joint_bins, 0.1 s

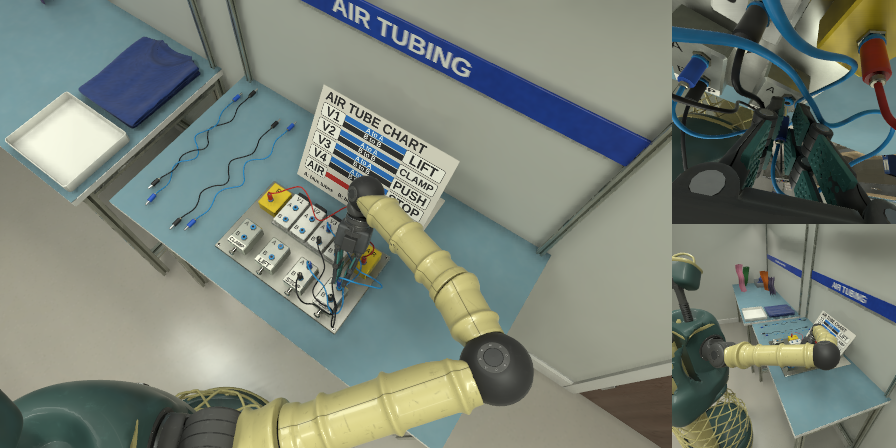R joints 151 70 17 113 133 99 48, 468 -461 101, -61 25 -75, -38 -93 0, 12. Torso joints 580. Base. Camera 90 -446 1191, 43 0 -90, -1 -100 0

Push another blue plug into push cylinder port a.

127 128 128 127 128 127 127 0 128 128 128 128
